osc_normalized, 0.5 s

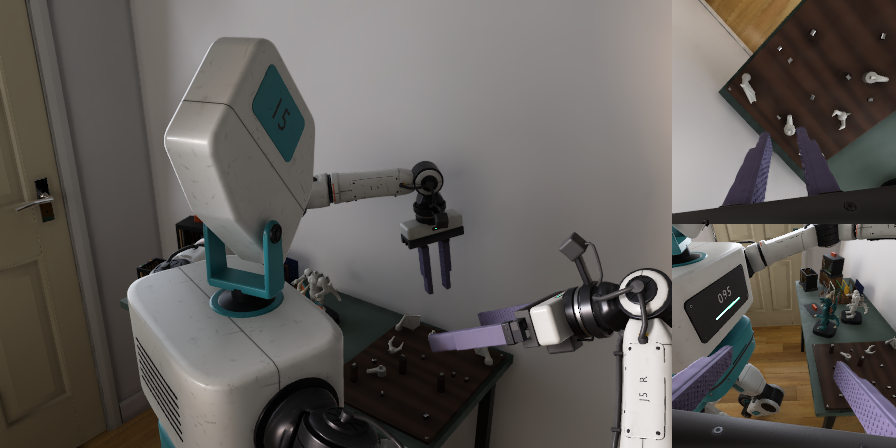R 335 -161 1072, -28 83 -48, 96 22 -18, 128. L 625 192 909, 14 -6 -99, -95 29 -15, 32. Camera -231 -671 1533, 52 77 -37, 83 -56 -1

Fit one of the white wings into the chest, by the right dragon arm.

[0.000, 0.000, 0.000, 0.000, 0.000, 0.000, -1.00, 0.294, -0.544, -0.342, 0.377, -0.235, -0.111, 0.50]
